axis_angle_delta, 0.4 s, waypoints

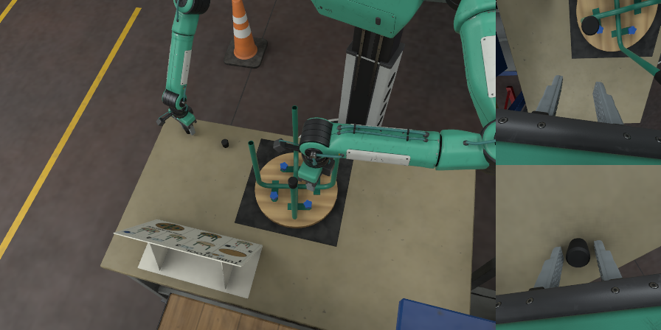R 418 -556 14, -1 1 -100, -14 -99 -1, 43. L 549 112 430, -1 0 -100, -100 -10 1, 42. Base. Camera 1001 336 1431, -35 -35 -87, -55 83 -12

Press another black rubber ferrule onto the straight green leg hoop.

right position: 0.0 0.0 0.0; rotation: -0.16 -0.03 0.99 0.3; gripper: 1.8
left position: 0.0 0.0 0.0
base: 0.0 0.1 0.0
